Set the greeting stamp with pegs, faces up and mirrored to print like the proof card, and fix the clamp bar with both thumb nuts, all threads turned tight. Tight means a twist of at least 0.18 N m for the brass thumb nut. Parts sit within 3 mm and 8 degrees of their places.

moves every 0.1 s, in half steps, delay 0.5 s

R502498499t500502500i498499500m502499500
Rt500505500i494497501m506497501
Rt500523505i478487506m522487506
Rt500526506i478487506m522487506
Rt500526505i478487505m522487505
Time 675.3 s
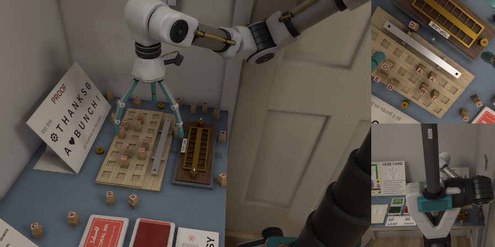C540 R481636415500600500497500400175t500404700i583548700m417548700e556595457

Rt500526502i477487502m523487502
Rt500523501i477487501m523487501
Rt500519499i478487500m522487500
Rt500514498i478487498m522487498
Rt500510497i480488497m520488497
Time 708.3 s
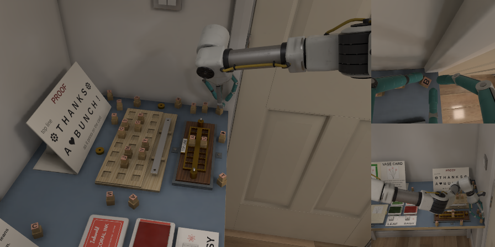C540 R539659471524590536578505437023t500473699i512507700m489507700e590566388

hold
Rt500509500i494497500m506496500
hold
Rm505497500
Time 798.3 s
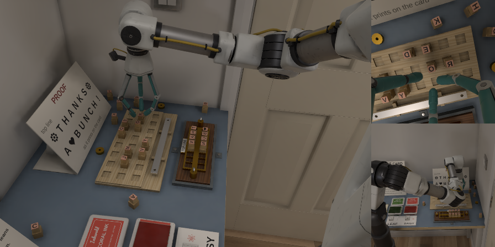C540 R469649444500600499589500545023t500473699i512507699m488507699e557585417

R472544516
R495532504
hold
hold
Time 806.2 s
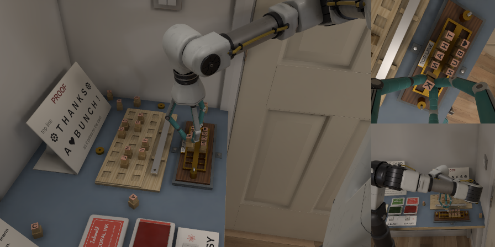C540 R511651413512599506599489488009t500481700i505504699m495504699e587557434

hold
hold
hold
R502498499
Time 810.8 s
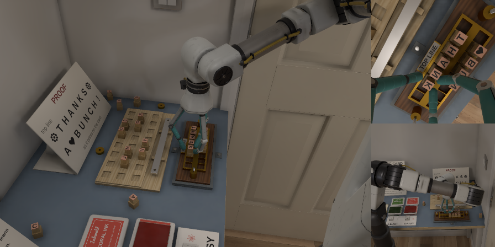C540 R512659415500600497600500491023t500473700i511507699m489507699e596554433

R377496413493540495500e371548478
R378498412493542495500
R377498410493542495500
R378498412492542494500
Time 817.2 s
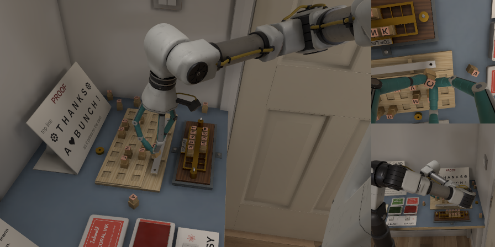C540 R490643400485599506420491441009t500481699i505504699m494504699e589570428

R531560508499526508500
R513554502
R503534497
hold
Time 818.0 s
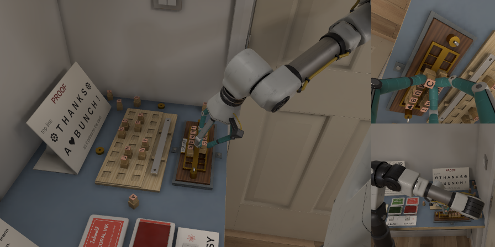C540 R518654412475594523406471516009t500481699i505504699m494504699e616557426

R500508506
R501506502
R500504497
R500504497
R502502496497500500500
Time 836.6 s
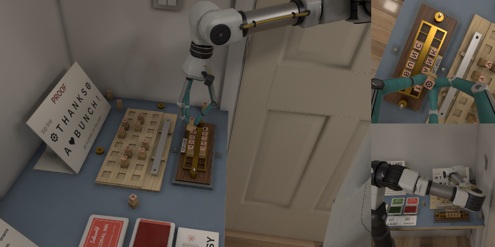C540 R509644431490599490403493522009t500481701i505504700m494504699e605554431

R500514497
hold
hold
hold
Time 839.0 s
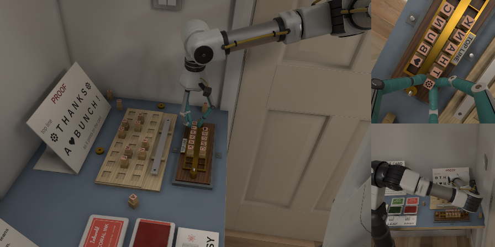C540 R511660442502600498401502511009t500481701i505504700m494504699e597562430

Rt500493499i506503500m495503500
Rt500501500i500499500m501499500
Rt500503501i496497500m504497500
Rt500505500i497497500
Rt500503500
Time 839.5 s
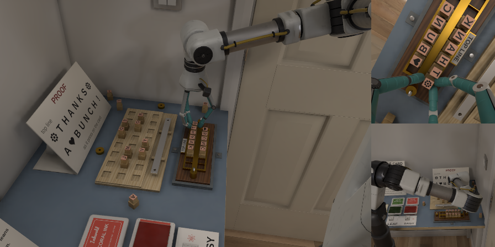C540 R511660442502600498401502511020t500473700i508506699m490506699e597562430

hold
hold
hold
R502474499
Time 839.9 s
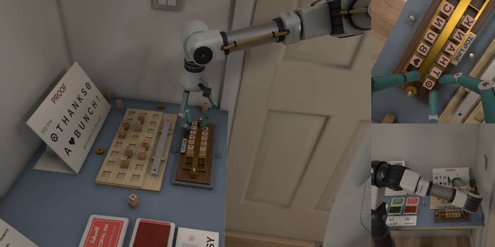C540 R511660442502600498401502511028t500470699i513508700m487508699e597562430

R500452497
R500436497
R500438497
R500458497
R502478499
hold
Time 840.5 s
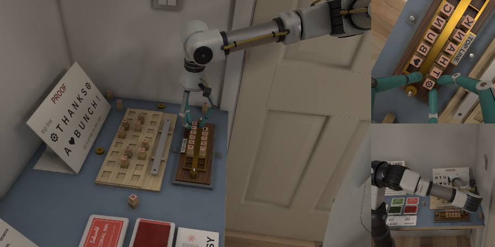C540 R511658442502600498401502511023t500473699i512507699m488507699e598561430

R500496497
hold
B500500501
B500500507
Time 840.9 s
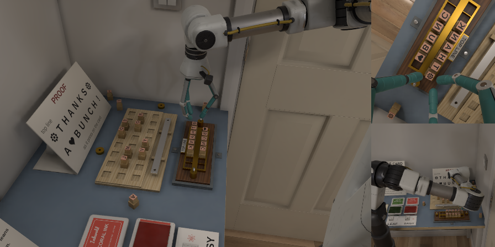C540 R511649442502600499401502511023t500473699i512507699m488507699e599558431

B500501520
B501502535
B501504548
B501504559
B500505568
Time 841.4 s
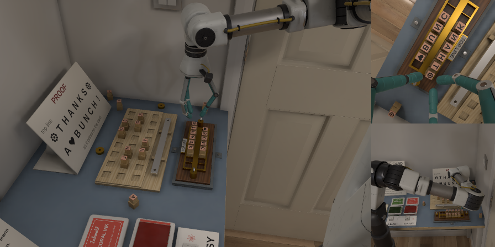C540 R511649442502600498401502511023t500473699i512507699m488507699e599557431

B501505573
B501505575
B501505575
B500505571
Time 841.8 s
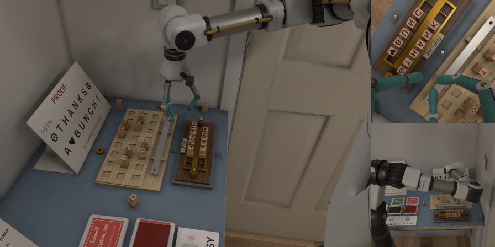C540 R494649436502600498400502500023t500473699i512507699m488507699e586558434

B501504563
B501503553
B501503541
B500502527
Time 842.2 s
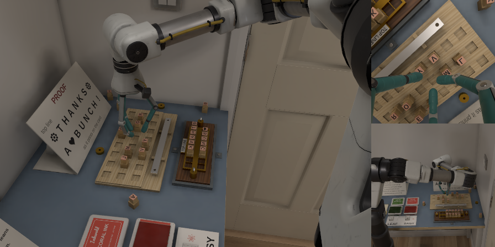C540 R464649417503600499402503478023t500473699i512507699m488507699e555558435

B500501513
hold
hold
hold
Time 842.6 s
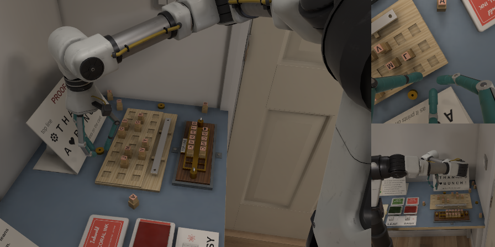C540 R442649396503600500408503460023t500473699i512507699m488507699e524558430

hold
hold
R503496519500514500500
R506496545501530502500
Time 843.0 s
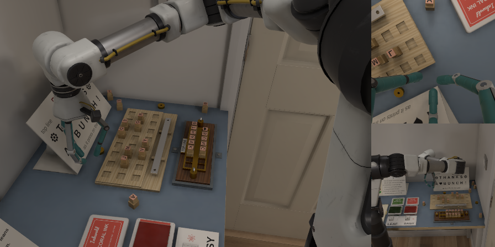C540 R440649393503600500409502458023t500473699i512507699m488507699e521557429

R509496584501554502500
R510498614503572500500
R513498639503590500500
R512496653504598502500
R513496657503602503500
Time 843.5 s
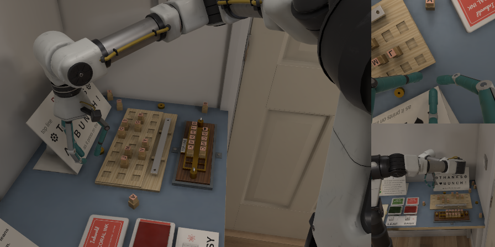C540 R440649395503600500407503462023t500473699i512507699m488507699e522556430

R514496659503602503500
R514496659503602503500
R512496660504602502500
R514496659503602500500
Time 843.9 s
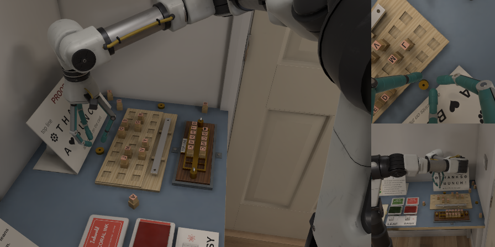C540 R441649412503600500400503498023t500473699i512507699m488507699e526552432

R512500653501600502500
R512512634501588502500
R510530607504570502500
R509542563503544500500e452542475
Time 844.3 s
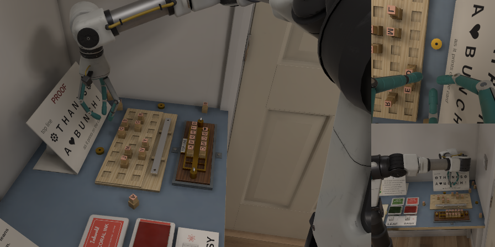C540 R443649440501600499418501557023t500473699i512507699m488507699e530547434

R506546526
R504532505503506500500
hold
hold
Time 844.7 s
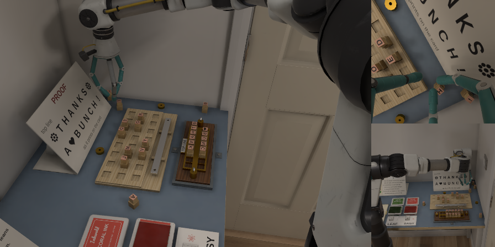C540 R445650468501600499466501594023t500473699i512507699m488507699e527551432

hold
hold
hold
hold
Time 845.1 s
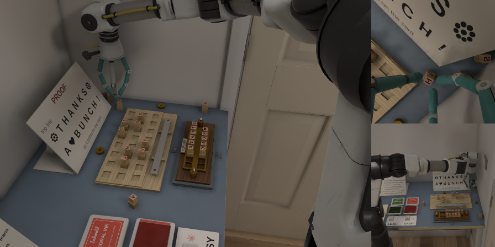C540 R446658477501600499485501599023t500473699i512507699m488507699e521556429

R502494493
hold
hold
hold
hold
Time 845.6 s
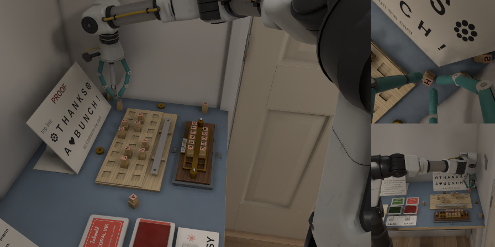C540 R446658477500600500485500599023t500473699i512507699m488507699e521556429

R510506502
R516516507501500502500
R518528506
R511532501
R506524498
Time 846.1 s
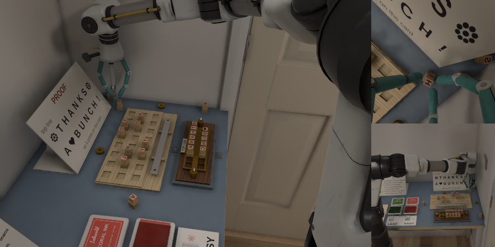C540 R445658476500600500485500599023t500473699i512507699m488507699e521556429

hold
hold
hold
Rt500509500i494497500m506496500
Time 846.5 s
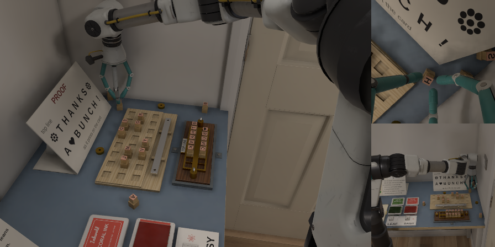C540 R447662478500600500485500599023t500473699i512507699m488507699e522557429

hold
hold
Rt500505500i497497500m503498500
Rt500507499i495495499m504497500
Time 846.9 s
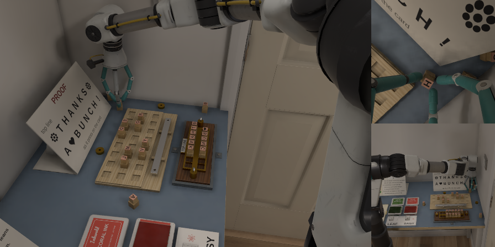C540 R447664478500600500485500599023t500473699i512507699m488507699e521559428

Rt500509498i494494498m506496499
Rt500511497i493492497m506494498
Rt500512496i493491496m506493497
Rt500513495i493490495m505492496
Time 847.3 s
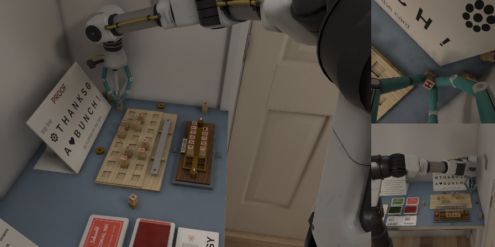C540 R447664478500600500485500599011t500480700i507505700m493505700e521559428

hold
hold
hold
hold
hold
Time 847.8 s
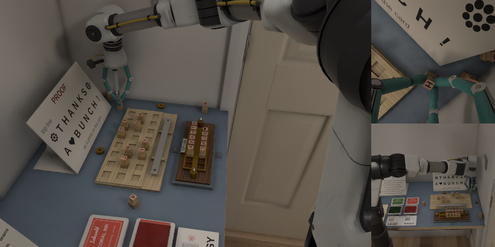C540 R447664478500600500485500599009t500481700i506504700m495504700e521559428

Re491526487
Re493538482
Re492548478
R505496496e489548475
Re487548472
Re484548472
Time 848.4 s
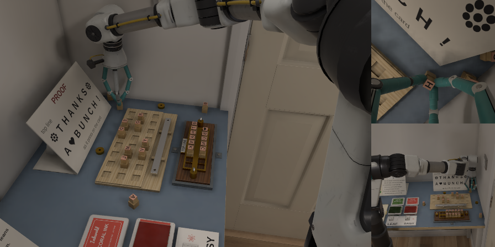C540 R447664478500600500485500599009t500481699i506504699m495504699e521560428

Re480548470
Re477546467
Re473544465
Re470534468
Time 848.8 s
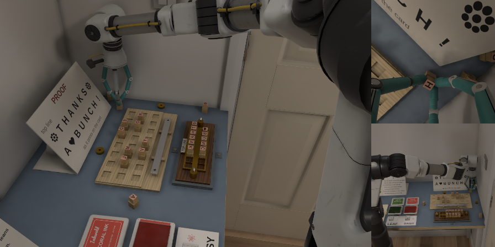C540 R447664478500600500485500599009t500481699i506504699m495504699e521565426

R505498496500500500500
R505496496
hold
hold
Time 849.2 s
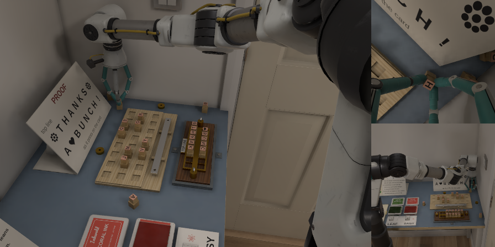C540 R447664478500600500485500599009t500481699i506504699m495504699e521573422

R503470497
R503442495
R506408495500494500500
R512394490500482500500
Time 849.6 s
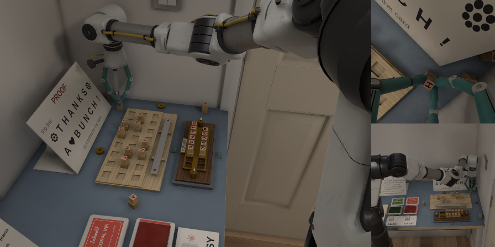C540 R447664478500600500485500599009t500481699i506504699m495504699e519578418

R527406480500450497500
R544432468500414497500
R556462461500388494500
R559480458499380493500
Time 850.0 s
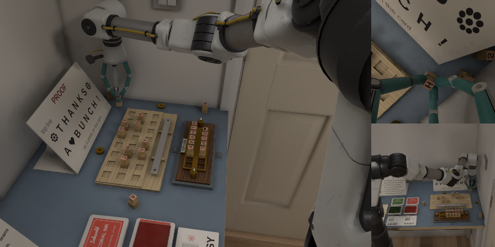C540 R447659478500600500485500599009t500481699i506504699m495504699e520577419

R559492455498378491500
R558496457496376493500
R559498455495376491500
R559496458495376491500
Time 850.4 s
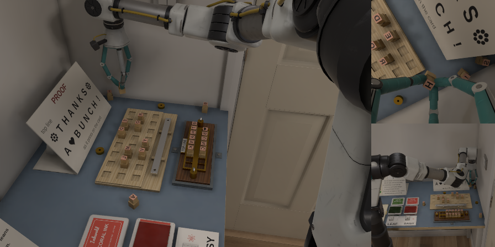C540 R452644475501600501452499588009t500481699i506504699m495504699e530572425

R558498457494376490500
R558496457492376491500
R558496457491378489500
R560496457491378489500
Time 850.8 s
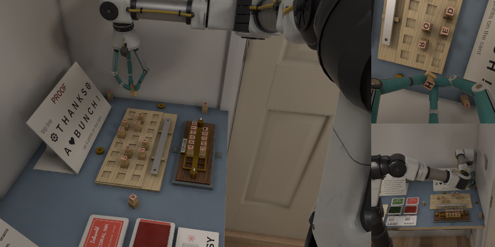C540 R462643468503600503405502531009t500481699i506504699m495504699e544566430

R559498458491376489500
R559498458490376488500
R558498457490376488500
R556496458488378486500
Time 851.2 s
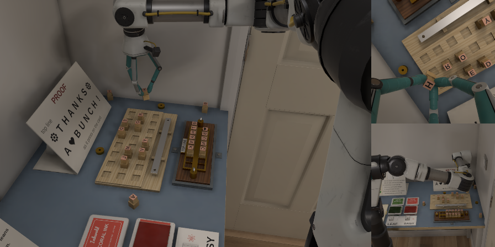C540 R473643459507600504414508449009t500481699i506504699m495504699e557562431

R558498457488378486500
R556496458487378488500
R559498455486378486500e545506485
R561498451484378485500e547512481
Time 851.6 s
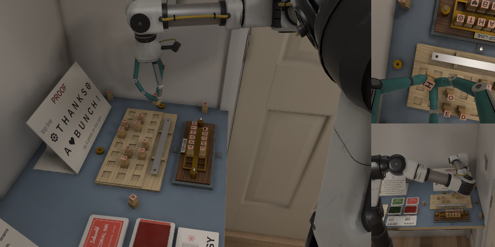C540 R482643453510599505464508407009t500481699i506504699m495504699e564561431

R565498440484378485500e552524474
R567498427481382484500e554508478
R575498405483394486500e562498477
R578498384486410486500e567510467
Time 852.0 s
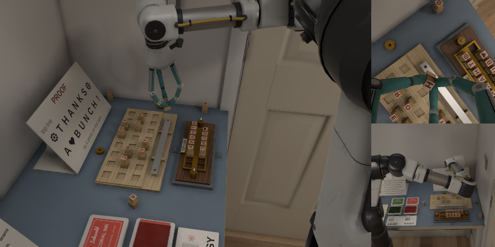C540 R492643446513599507537501407009t500481699i506504699m495504699e572560429

R575500366491442492500e566520460
R564506362495472497500e554522462
R549528388e535514473
R532552423
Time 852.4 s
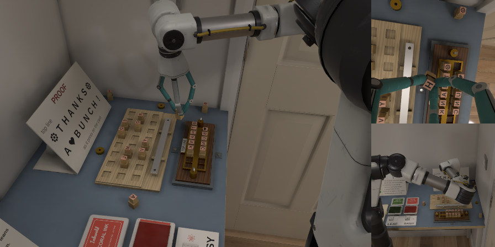C540 R504643436517598508589488456009t500481699i506504699m495504699e582562425

R516562460499500498500
R506558482
R500536494
R500518497
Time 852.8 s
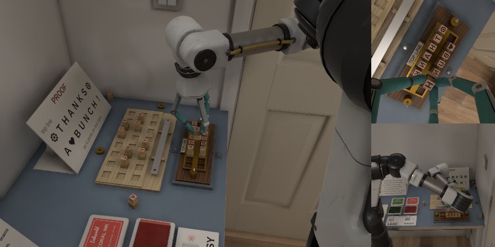C540 R517645411518598510598483489009t500481699i506504699m495504699e594565418

hold
hold
hold
hold
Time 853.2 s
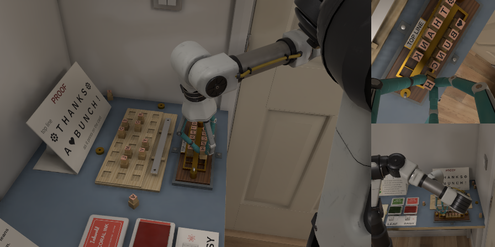C540 R519655406519598509598482489009t500481699i506504699m495504699e594566418

hold
R499498498
R497500500
hold
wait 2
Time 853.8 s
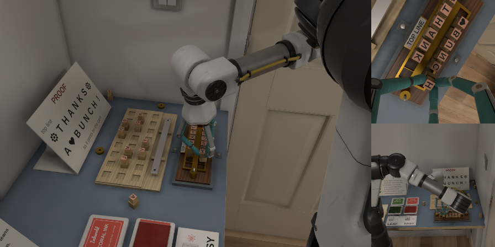C540 R519656406519598509598482489009t500481699i506504699m495504699e594566418

R498502501
R498504504501502502500
R498506504
R498506501
R500504500
R500504497
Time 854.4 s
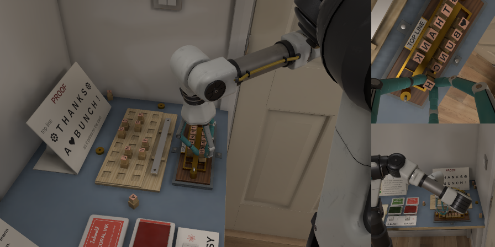C540 R519656406519598509598482489009t500481699i506504699m495504699e594566418

R499502496498500501500
R498500494495500504500
R500500497492500509500e532506478
R505502503489500515500e553518455
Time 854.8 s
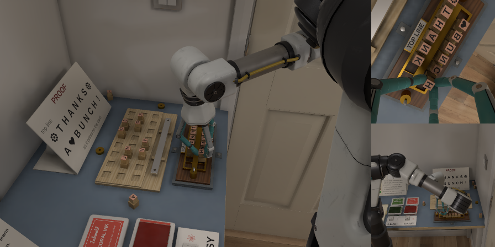C540 R519657407518598509598483488009t500481699i506504699m495504699e594567418

R510504505487500519500e568530435
R510504505487500519500e562526437
R508506504490500513500
R504508502
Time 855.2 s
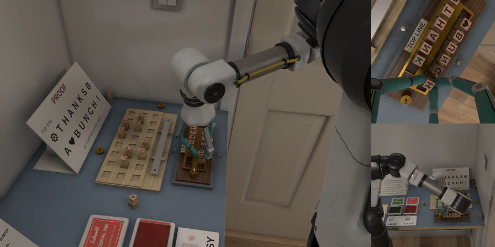C540 R519658407517598508598484488009t500481699i506504699m495504699e595567416

hold
R500504500
R499500498
hold
